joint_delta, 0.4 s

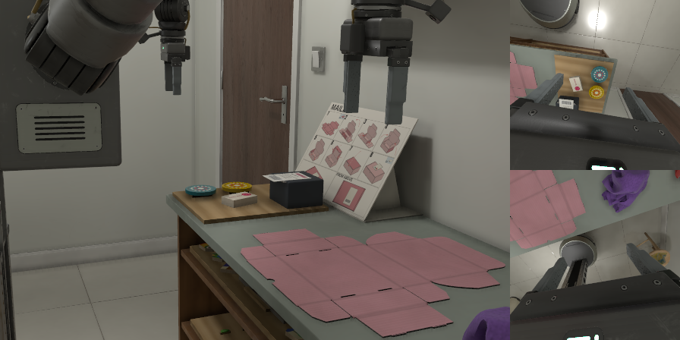R joints 145 43 -132 114 -75 34 151, 454 -360 1170, 0 0 -100, 0 -100 0, 110. L joints 0 127 -4 123 -65 28 128, 335 518 1125, 0 0 -100, 0 100 0, 110. Torso joints 765. Camera 50 -1097 1264, 30 93 -22, 95 -30 2

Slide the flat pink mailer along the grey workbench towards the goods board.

R499502498498499499495500 L502502501504500500504500
